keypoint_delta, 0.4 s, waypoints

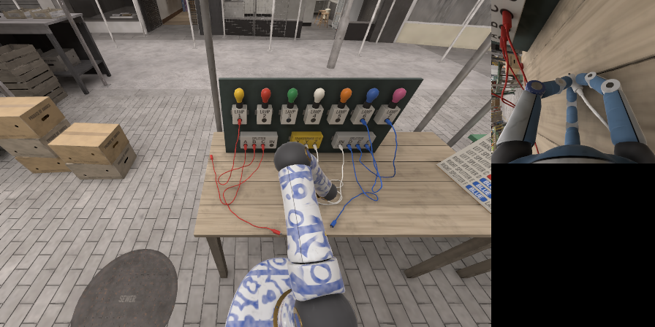R 203 746 607, -46 56 69, 31 83 -47, 11, tips 0 -10 145, 14 5 146, -14 5 146. Base. Head 0 46. Camera 774, 0 72 70, 100 0 0

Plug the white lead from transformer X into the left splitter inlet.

R500427501503509494496492504t500501500i494498497m507499497 B500500500 E499500
